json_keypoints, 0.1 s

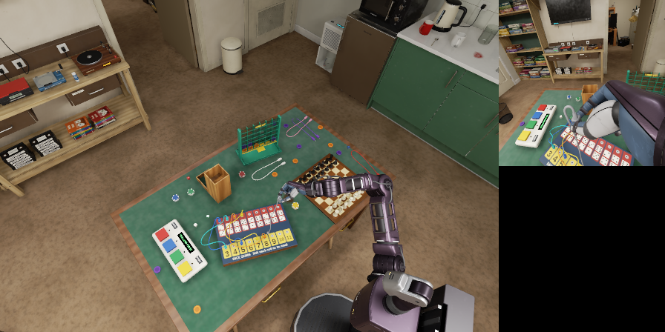R 541 -172 481, 39 62 -68, 84 -54 0, 1, tips 13 30 105, 13 50 106, 6 37 55, -8 35 49, -18 34 44. Base. Camera 395 380 1472, 27 -52 -81, -88 -47 0
{"arm": {"points": [493.3, -246.4, 562.7, 531.7, -166.8, 480.8, 549.4, -178.1, 480.9], "thumb": [12.8, 30.1, 105.0], "index": [13.0, 50.2, 106.0], "middle": [5.7, 37.4, 55.0], "ring": [-8.1, 35.1, 48.5], "little": [-18.5, 34.3, 43.9]}, "base": [0.0, 0.0, 0.000]}

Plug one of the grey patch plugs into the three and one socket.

{"arm": {"points": [501.0, -257.3, 565.2, 540.1, -178.1, 483.4, 556.9, -188.8, 483.4], "thumb": [14.1, 38.9, 102.6], "index": [14.0, 42.3, 104.0], "middle": [5.7, 37.3, 55.1], "ring": [-8.1, 35.0, 48.6], "little": [-17.8, 35.1, 43.7]}, "base": [-0.1, 0.2, 0.000]}
